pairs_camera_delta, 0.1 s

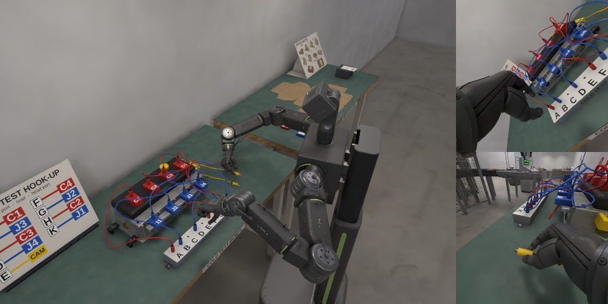R 36 103 1728, 49 85 17, -58 47 -67, 3, tips 14 29 105, 13 50 106, 6 37 53, -8 35 47, -18 35 43. L -79 238 1226, -33 77 55, 75 56 -35, 15, tips 13 -20 105, 13 -59 106, 6 -37 62, -8 -34 55, -18 -33 50. Base. Camera 1137, 1 -82 -58

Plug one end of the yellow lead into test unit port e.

R: position x=+0 y=-2 z=-1 rotation rx=-0.1 ry=+0.0 rz=-0.1 grip=-3 thumb thumb_x=+1 thumb_y=+11 thumb_z=-3 index index_x=+2 index_y=-11 index_z=-4 middle middle_x=+0 middle_y=+0 middle_z=+1 ring ring_x=+0 ring_y=+0 ring_z=+0 little little_x=+0 little_y=+0 little_z=+0 | L: position x=+0 y=+0 z=+0 grip=-1 thumb thumb_x=+0 thumb_y=+0 thumb_z=+0 index index_x=+0 index_y=+0 index_z=+0 middle middle_x=+0 middle_y=+0 middle_z=-1 ring ring_x=+0 ring_y=+0 ring_z=+0 little little_x=+1 little_y=+0 little_z=+0
